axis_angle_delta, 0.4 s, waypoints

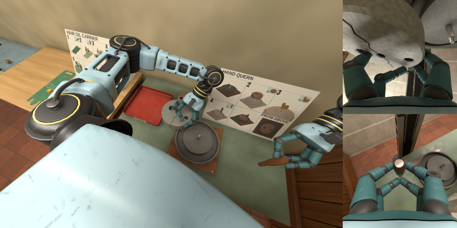R 375 -202 251, -73 19 -66, 25 97 -1, 20, tips 19 -19 130, 19 17 130, -19 6 127, -19 -6 127. L 336 156 175, -58 15 -80, -2 -99 -17, 91, tips 18 47 133, 19 -60 129, -19 8 118, -19 36 132. Base. Head 37 60. Camera 110 41 645, 40 30 -86, 60 -80 0

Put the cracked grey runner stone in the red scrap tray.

right position: -0.1 0.0 0.0; rotation: 0.49 -0.81 0.33 0.1; gripper: 0.5; thumb: 0.0 1.3 -0.5; index: 0.1 -1.7 -0.7; middle: 0.0 -0.6 -0.3; ring: 0.0 0.6 -0.3
left position: 0.0 15.7 -4.1; rotation: 0.04 -0.04 -1.00 24.1; gripper: 7.7; thumb: 0.0 -2.6 -0.1; index: 0.0 6.3 -1.1; middle: 0.0 0.0 0.0; ring: 0.0 -3.7 -1.2
base: 0.0 0.0 0.0
head: -0.1 0.0
